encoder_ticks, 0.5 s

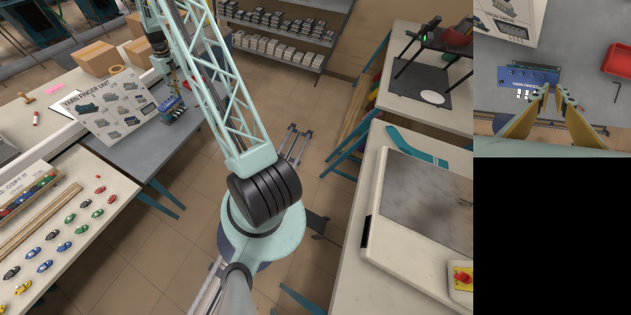R joints 29 53 86 0 42 -28, 813 -426 965, 0 0 -100, 0 -100 0, 18. Torso joints 240. Base. Camera 15 151 1653, 26 -44 -86, -86 -51 0
2373,2648,3022,2047,2521,1725,18,240,0,0,2048

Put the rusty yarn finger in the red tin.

2418,2629,3030,2049,2535,1480,34,240,0,0,2048
